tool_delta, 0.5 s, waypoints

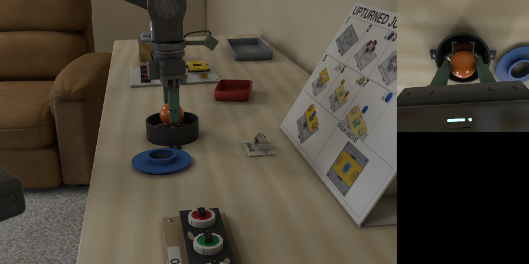R -64 340 1027, 0 100 0, 22 0 -98, 49. Camera 394, -1 35 94, 100 3 0

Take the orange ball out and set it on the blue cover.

R483553467500500463487
